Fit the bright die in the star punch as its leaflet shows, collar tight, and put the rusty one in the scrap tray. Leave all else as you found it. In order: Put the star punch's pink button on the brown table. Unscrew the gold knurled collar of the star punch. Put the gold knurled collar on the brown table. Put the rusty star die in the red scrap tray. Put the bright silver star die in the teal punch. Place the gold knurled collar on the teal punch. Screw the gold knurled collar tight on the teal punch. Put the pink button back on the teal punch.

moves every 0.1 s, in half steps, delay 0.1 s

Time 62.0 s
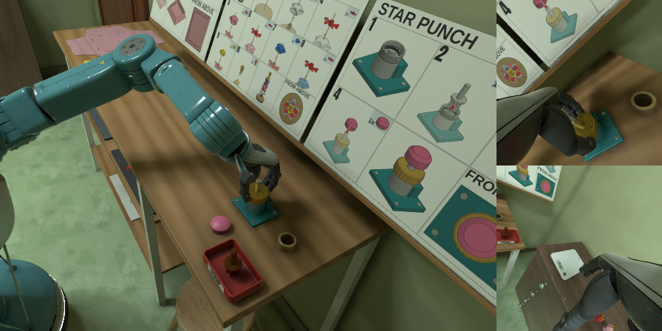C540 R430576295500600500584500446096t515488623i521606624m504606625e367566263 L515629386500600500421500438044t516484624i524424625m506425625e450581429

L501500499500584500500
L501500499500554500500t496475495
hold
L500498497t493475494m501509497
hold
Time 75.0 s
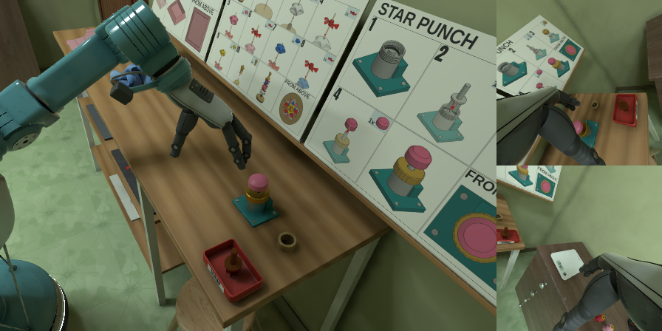C540 R430576295500600500584500446096t515488623i521606624m504606625e367566263 L490594370500600500401500511096t515512623i524394624m507393625e440570437

done
